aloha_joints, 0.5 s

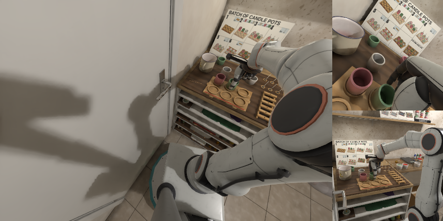R joints 15 -1 116 -18 34 6, 596 -138 73, -1 0 -100, 93 -38 -1, 47, tips 21 19 177, 21 113 178, 9 62 105, -14 57 93, -31 56 81. Torso joints 377. Camera 7 170 578, 50 11 -86, 21 -98 0
[0.258, -0.022, 2.028, -0.317, 0.587, 0.100, 0.35, 0.021, 0.019, 0.177, 0.021, 0.113, 0.178, 0.009, 0.062, 0.105, -0.014, 0.057, 0.093, -0.031, 0.056, 0.081, 0.377]

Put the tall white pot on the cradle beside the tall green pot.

[0.255, -0.036, 1.933, -0.303, 0.704, 0.013, 0.35, 0.021, 0.019, 0.177, 0.021, 0.114, 0.178, 0.009, 0.062, 0.106, -0.014, 0.057, 0.093, -0.030, 0.056, 0.084, 0.377]
